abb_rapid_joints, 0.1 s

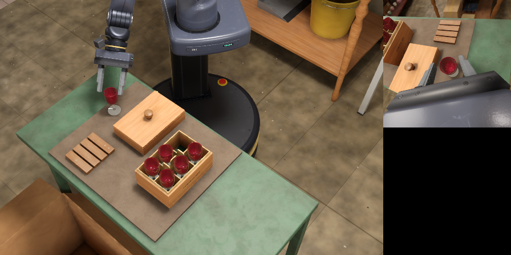R joints 64 38 120 119 33 27, 341 -331 111, 67 -29 -68, -40 -92 0, 58. Torso joints 503. Base. Camera 1408 -242 1260, -60 9 -79, 18 98 -2
MoveAbsJ [63.8,37.5,120.4,118.7,32.9,26.9], vmax, fine, tool0;
g_MoveTo 58.2;
Set_torso [503.2];
Set_base [0.0,0.0,0.0];

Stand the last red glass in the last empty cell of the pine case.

MoveAbsJ [63.4,39.9,119.8,121.6,33.6,23.9], vmax, fine, tool0;
Set_base [0.0,-0.2,0.0];
